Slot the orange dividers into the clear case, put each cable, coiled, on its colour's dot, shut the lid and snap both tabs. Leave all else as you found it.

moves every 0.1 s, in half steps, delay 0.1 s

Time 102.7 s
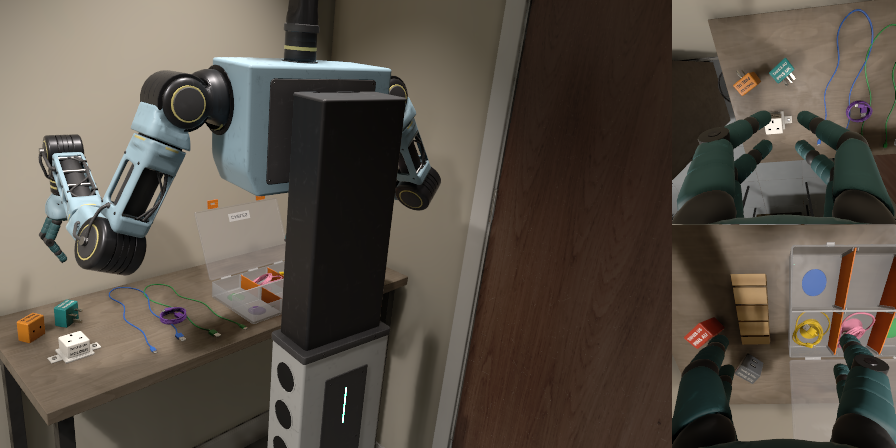C519 R494643633499600499429499429111t519434631i519566631m481566631r481434631e559593593 L369627537500600500578500563026t519521631i519479631m481479631r481521631e413599480

Re394554402
R498498499e386542408
Re378528416
R497498498e396516437
Re431506462
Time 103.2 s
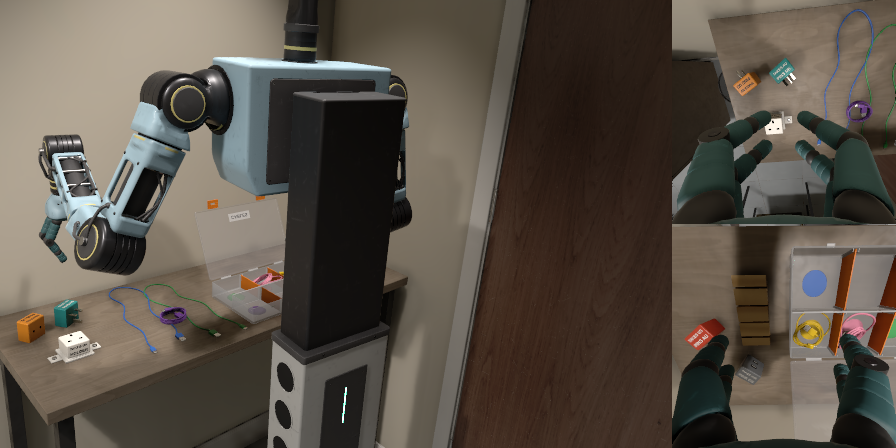C519 R495644633499600499429499430111t519434631i519566631m481566631r481434631e534605570 L369628537500600500578500563026t519521631i519479631m481479631r481521631e413599480

hold
hold
hold
hold
R500498500500500500500
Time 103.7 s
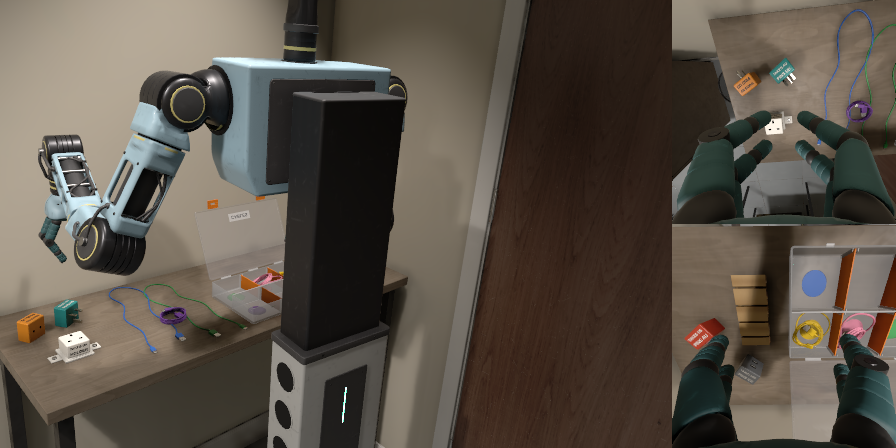C519 R494643633500600500429500430111t519434631i519566631m481566631r481434631e530605568 L369628537500600500578500563026t519521631i519479631m481479631r481521631e413599480

B499496499
B498485497
B495469495
B493455492
B491446490
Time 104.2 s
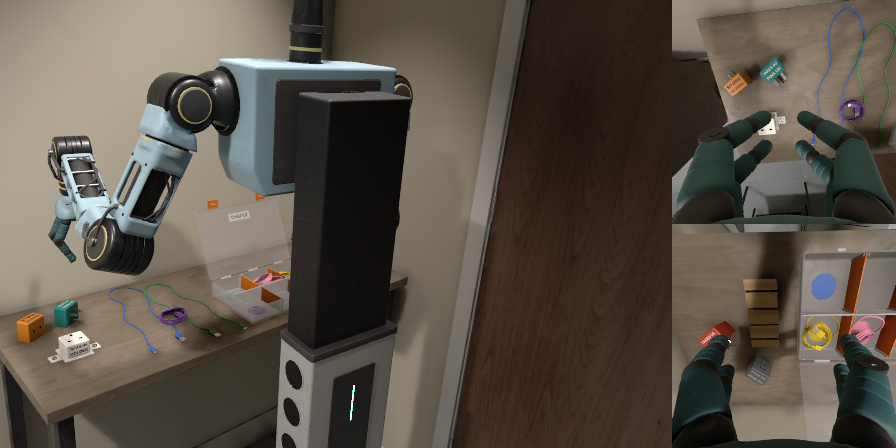C519 R501643636501600500428501430111t519434631i519566631m481566631r481434631e536605570 L375628541501600500578499562026t519521631i519479631m481479631r481521631e418599484

B490444489
B491448490
B493457492
B495471495
B498487498
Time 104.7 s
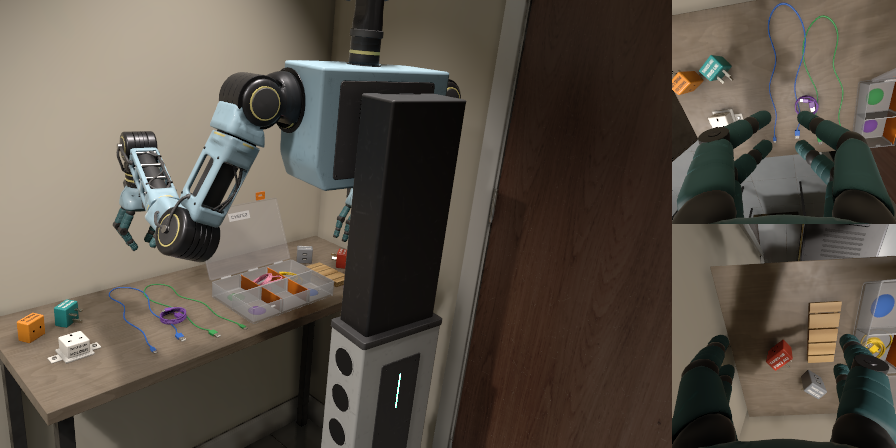C519 R532644651500600500426499433111t519434631i519566631m481566631r481434631e563605583 L402627560500600499581501559026t519521631i519479631m481479631r481521631e442599501

hold
hold
hold
hold
hold
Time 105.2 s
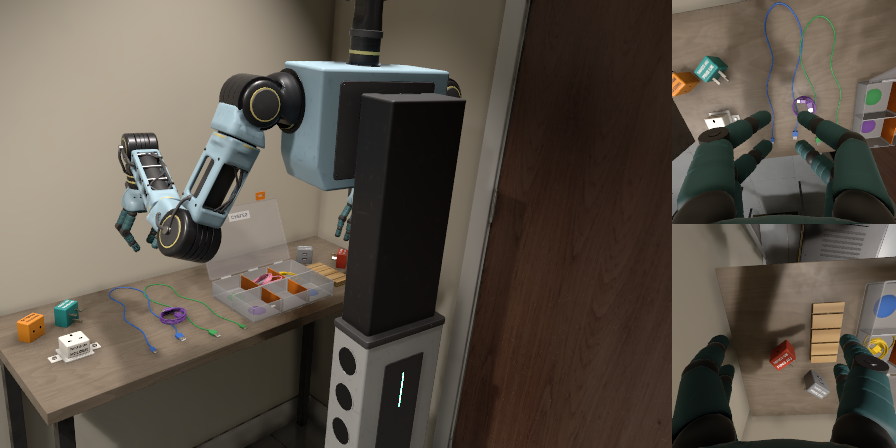C519 R530643650500600500426500433111t519434631i519566631m481566631r481434631e564605583 L401628559500600500581500559026t519521631i519479631m481479631r481521631e443599501

hold
hold
hold
E502500
E518503
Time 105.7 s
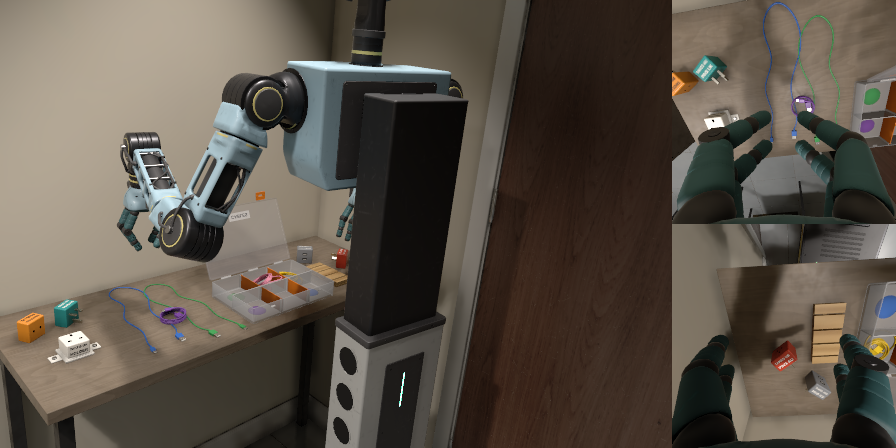C519 R531643650500600500426500433111t519434631i519566631m481566631r481434631e564605583 L401628560500600500581500559026t519521631i519479631m481479631r481521631e443599501

E543507
E565511
E568512
E549509
hold
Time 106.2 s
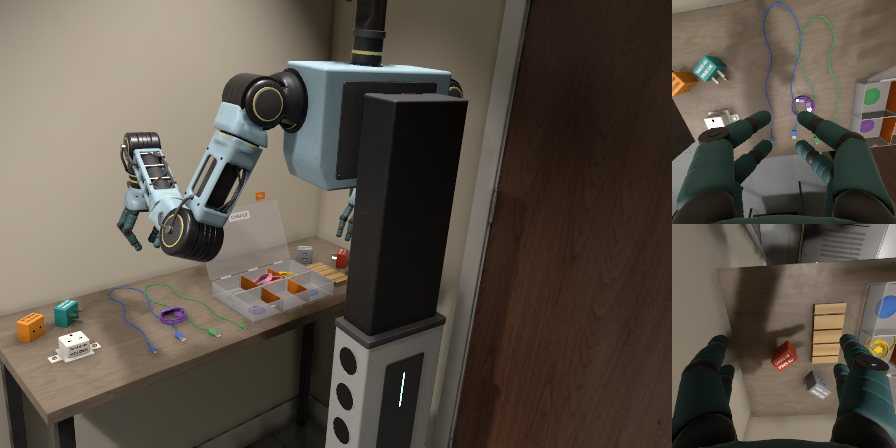C519 R531643650500600500426500433111t519434631i519566631m481566631r481434631e564605583 L401628560500600500581500559026t519521631i519479631m481479631r481521631e443599501

hold
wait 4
Li500499500m500499500r500501500
Lt500507502i500493502m500493502r500507502
Lt500521504i500479504m500479504r500521504
Lt500534502i500465502m500465502r500535502
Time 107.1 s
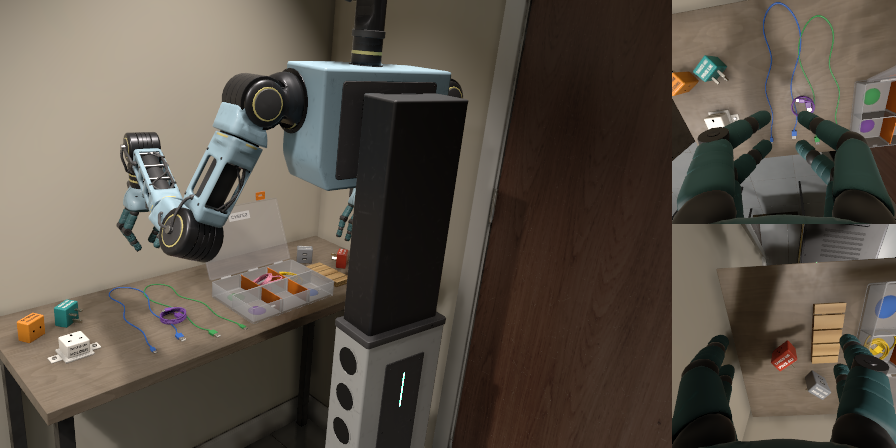C519 R531643650500600500426500433111t519434631i519566631m481566631r481434631e564605583 L401628560500600500581500559029t519523632i519478631m481478631r481522631e443599501

Lt500535498i500462498m500462498r500538498
Lt500525496
hold
hold
hold
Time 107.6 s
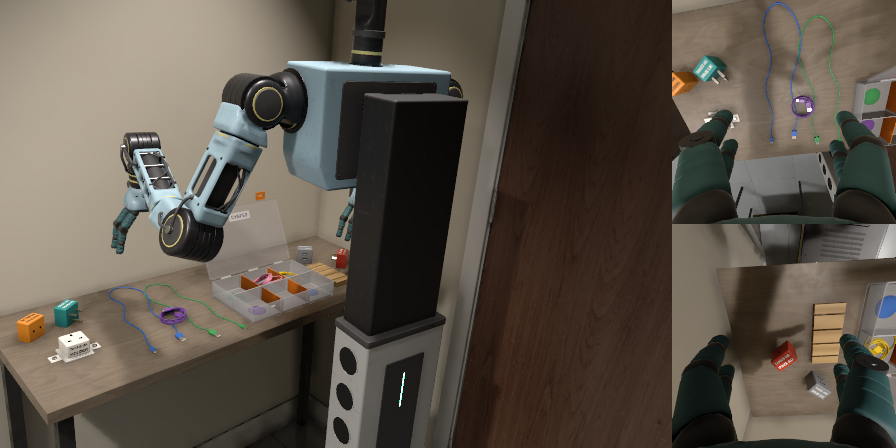C519 R531643650500600500426500433111t519434631i519566631m481566631r481434631e564605583 L401628560500600500581500559112t519565631i519436631m481436631r481564631e443599501

Rt500506500i500494500m500494500r500506500 L507508496500512500500t500495500i500506500m500506500r500494500e492492483
Rt500512500i500488500m500488500r500512500 L512516495500524500500t500488500i500512500m500512500r500488500e482484465
Ri500488500m500488500r500512500 L516526491500538500500t500488500i500512500m500512500r500488500e470472446
Rt500510500i500489500m500489500r500511500 L519530488500544500500t500489500i500511500m500511500r500489500e462462437
Rt500511500i500489500m500489500r500511500 L520534487500548500500t500489500i500511500m500511500r500489500e462458440
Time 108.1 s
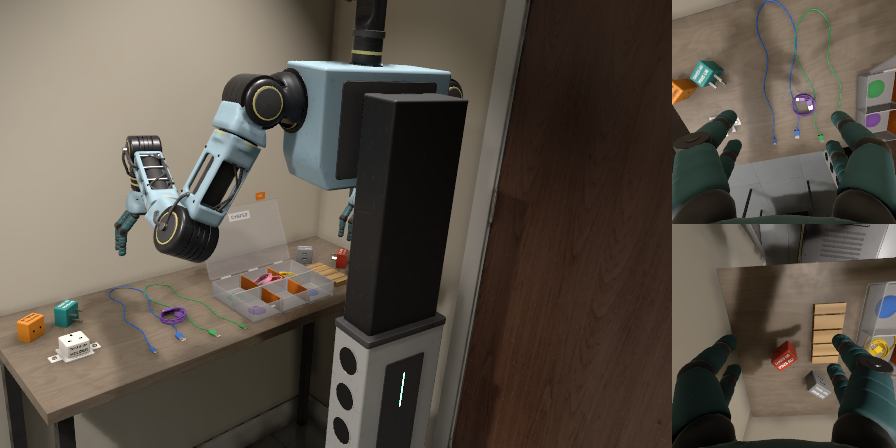C519 R531643650500600500426500433093t519445631i519555632m481555631r481445631e564605583 L403631559500600500588500547092t519554631i519446631m481446631r481554631e439595494

Rt500511500i500489500m500489500r500511500 L522534488501548499500t500489494i500511495m500511495r500489495e474466451
Rt500510500i500489500m500489500r500511500 L522536488501550499500t500489489i500511490m500511490r500489490
Rt500511500i500489500m500489500r500511500 L523534490501550499500t500483483i500515484m500515484r500485484
Rt500511500i500489500m500489500r500511500 L523534490500550500500t500486485i500515484m500515484r500485484
Rt500511500i500489500m500489500r500511500 L522534488500548500500t500489489i500512487m500512487r500488487
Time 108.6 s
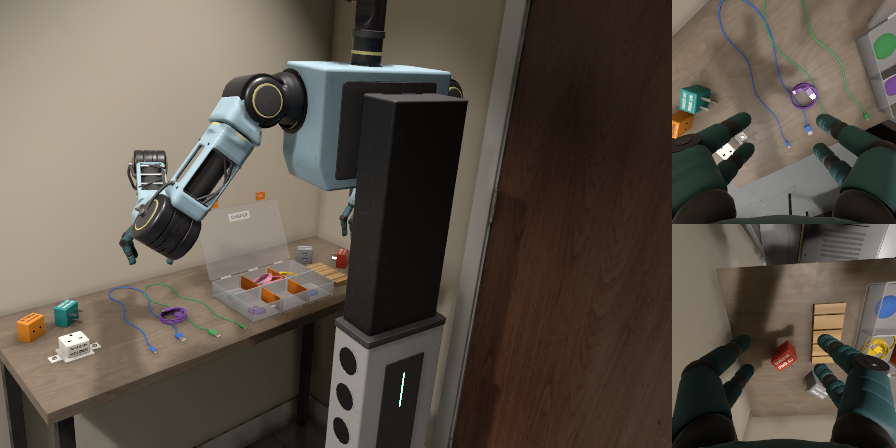C519 R531643650500600500426500433062t519462632i519540632m481539632r481460631e564605583 L407638557500600500599500513052t519533618i519464621m481464621r481536621e435590486

Rt500505500i500490500m500490500r500510500 L520534490500548500500t500492494i500509491m500509491r500491491
Rt500505500i500495500m500495500r500505500 L520534490501548499500t500493497i500508495m500508495r500492495
Rt500503499i500497499m500497499r500503499 L522534488501550499500t500497499i500502498m500502498r500498498
Rt500509498i500489498m500490498r500510498 L522534488500550500500t500497499i500503499m500503499r500497499
Rt500501500i500498500m500498500r500502500 L522536488500550500500t500498499i500503499m500503499r500497499
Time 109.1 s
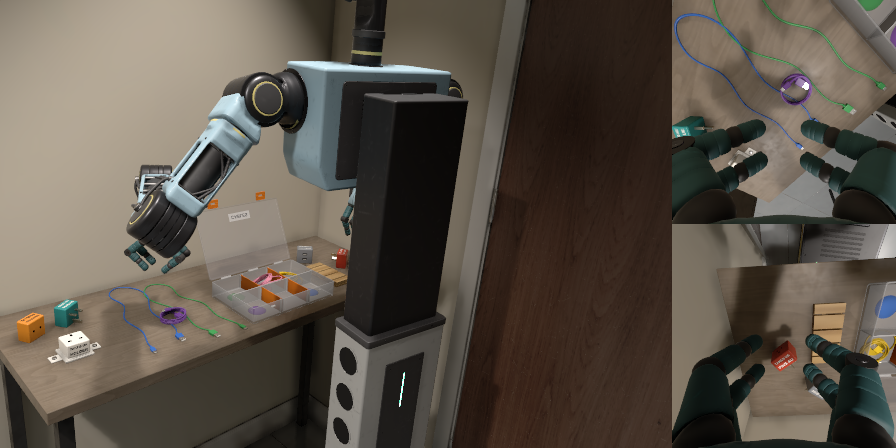C519 R531643650500600500426500433043t519471631i519530632m481530631r481470631e564605583 L411645555500600500598500481029t519522610i519477610m481477610r481523610e434587482

L520534490501550501500t500495497i500508496m500508496r500492496
L520534490500548500500t500498499i500503498m500503498r500497498
Ri500502500m500502500 L522534488500548500500t500501501i500500501m500500501r500499501
L522534488500548500500
L522534488501548499500r500501502
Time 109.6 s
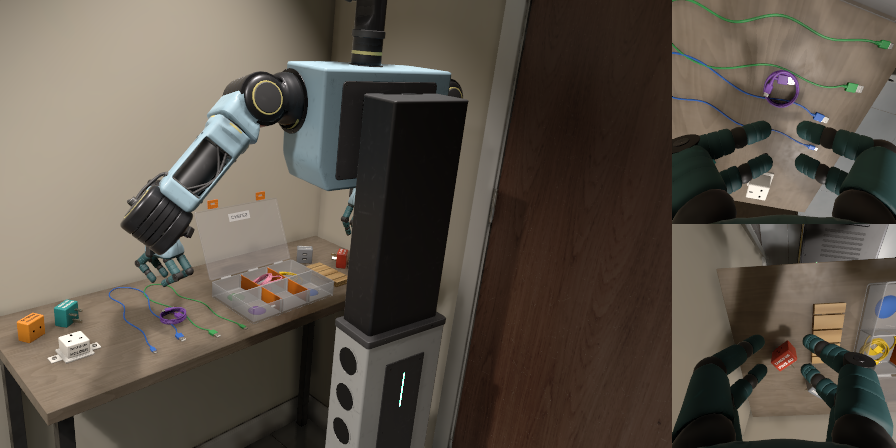C519 R531643650500600500426500433039t519472631i519528631m481527631r481472631e564605583 L415653552500600499583500445023t519519608i519481608m481481608r481519608e433584479

L519530491501544499500
L515524492500536500500
L512516495500524500500
hold
hold
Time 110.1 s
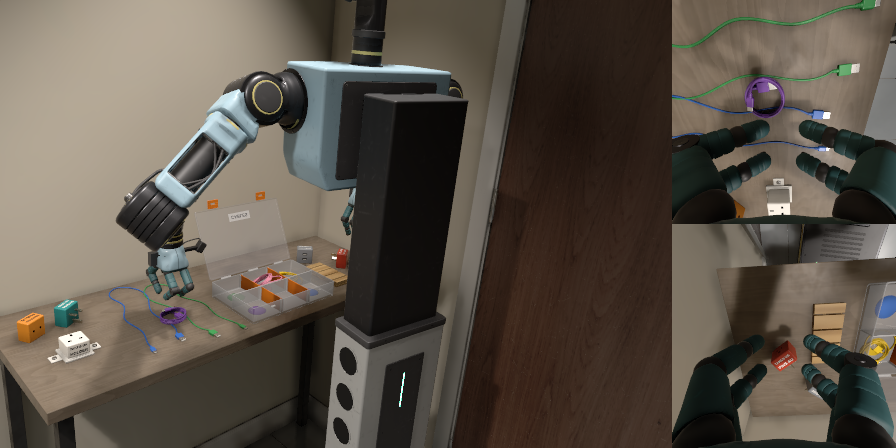C519 R531643650500600500426500433040t519472631i519528631m481528631r481472631e564605584 L418659551500600500566500425025t519520609i519480609m481480609r481520609e432583479

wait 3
R503500500 L501498501
R504500499
hold
hold
L503498500
hold
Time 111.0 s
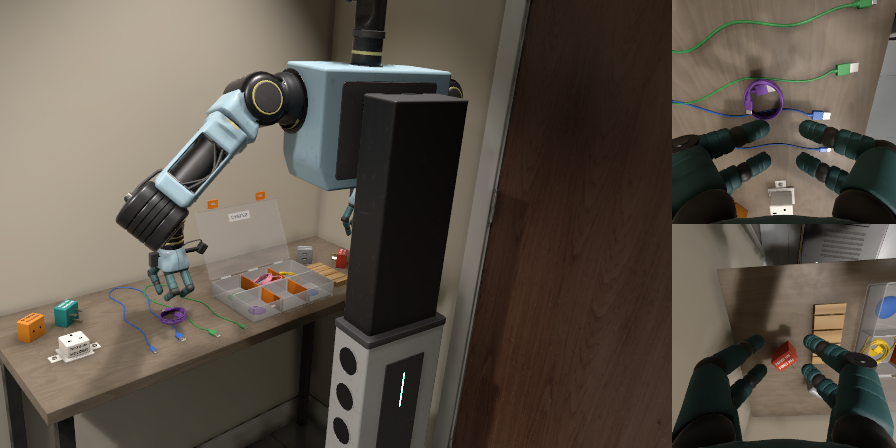C519 R531643650500600500426500433040t519472631i519528631m481528631r481472631e564605583 L418659551500600500565500424025t519520609i519480609m481480609r481520609e432583479

hold
L501530501
L500560503501498501500
L499576501
L499570501
L500558500
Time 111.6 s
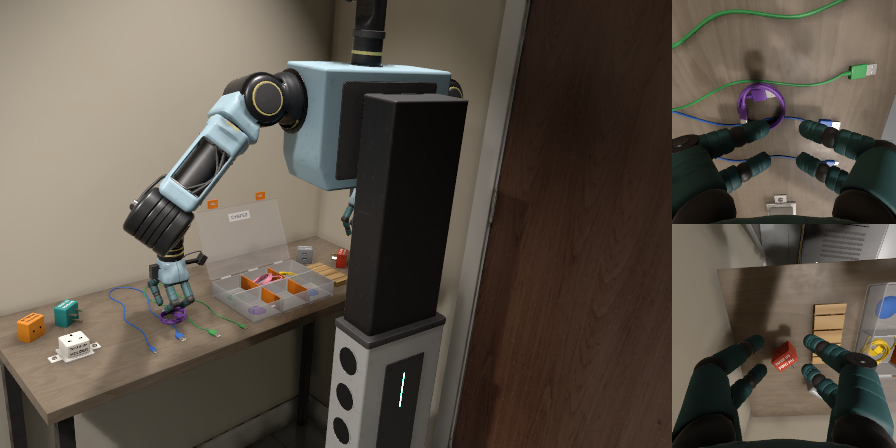C519 R531643650500600500426500433040t519472631i519528631m481528631r481472631e564605583 L418669552500600500566500425025t519520609i519480609m481480609r481520609e434587482

L500550500
L501546499
L500540500
L503528500
L503514500
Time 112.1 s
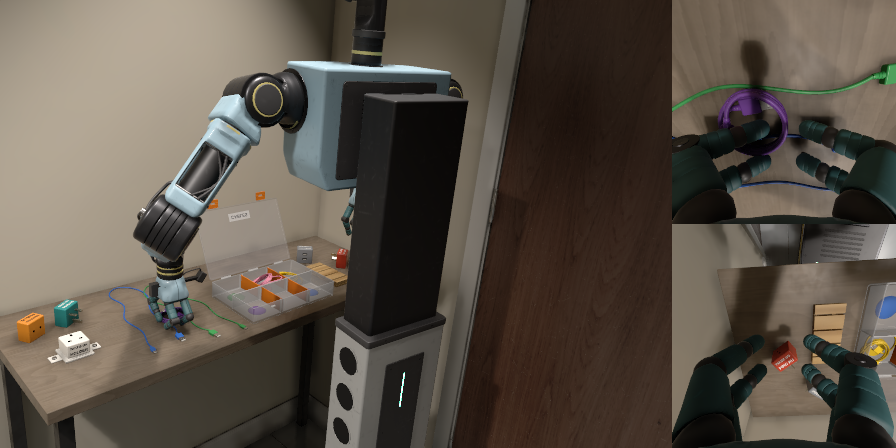C519 R531643650500600500426500433040t519472631i519528631m481528631r481472631e564605583 L418678552499600500566501425024t519520609i519480609m481480608r481520609e437590485

hold
Lt500495500i500505501m500505501r500495500
Li500505500m500505500
Lt500495500i500505500m500505500r500495500
Lt500495500i500505500m500505500r500495500
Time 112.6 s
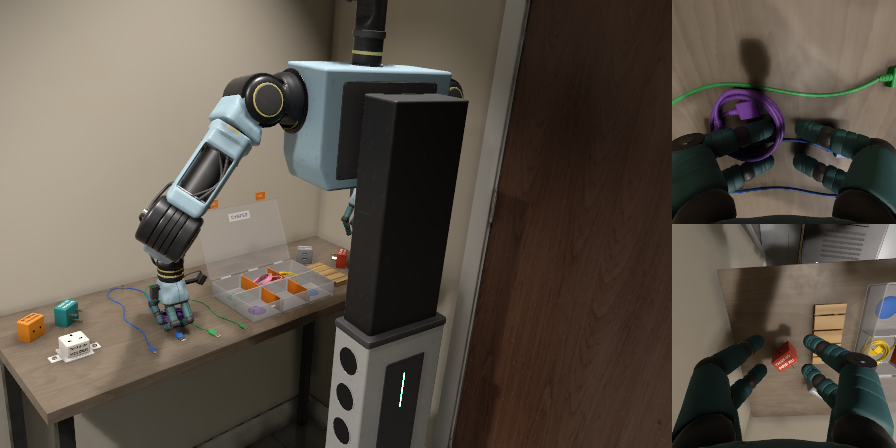C519 R531643650500600500426500433040t519472631i519528631m481528631r481472631e564605583 L418679552500600500566500425016t519516609i519484609m481483609r481516609e437591486

Lt500495500i500505500m500505500r500495500
Lt500495500i500505500m500505500r500495500
Lt500496500i500505500m500505500r500496500
Lt500496501i500504501m500504501r500496501
Lt500496501i500504501m500504501r500496501
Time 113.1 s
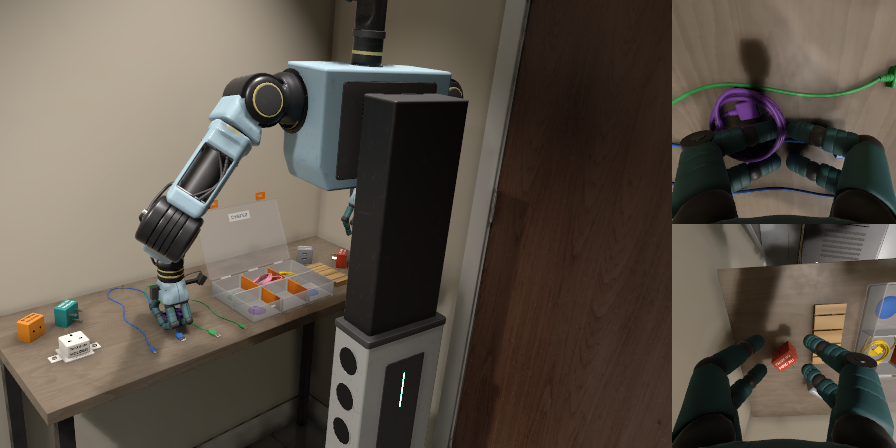C519 R531643650500600500426500433040t519472631i519528631m481528631r481472631e564605583 L418679552500600500566500425003t519509608i519490608m481490608r481509608e437591486

Lt500495500i500505500m500505500r500496500
Lt500501500i500500499m500505500r500495500
Lt500501499i500500499m500505500r500495500
Lm500506499r500494499
hold
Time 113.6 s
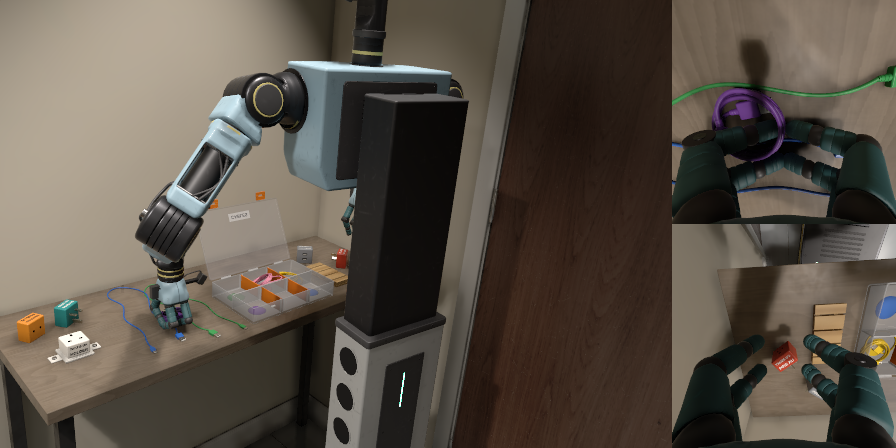C519 R531643650500600500426500433040t519472631i519528631m481528631r481472631e564605583 L418679552499600500566501425003t519509609i519490609m481494610r481506610e437591486

Lt500498499i500503498m500503497r500497497
Lt500495497i500507495m500508494r500492494
Lt500493495i500511492m500512490r500489490
Lt500493494i500511491m500512490r500488490
hold
